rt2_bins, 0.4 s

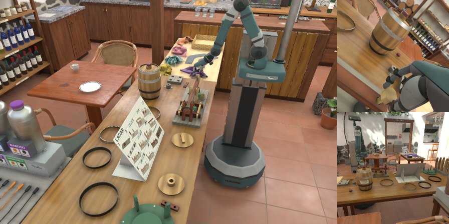R 41 -409 176, 0 0 -100, -9 -100 0, 4, tips -1 34 124, 31 61 125, 6 44 70. Base. Camera 1801 -205 1049, -79 -20 -57, -25 97 0

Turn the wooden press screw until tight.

0 128 128 128 128 128 128 255 133 128 128 125 128 128 128 128 128 128 128 128
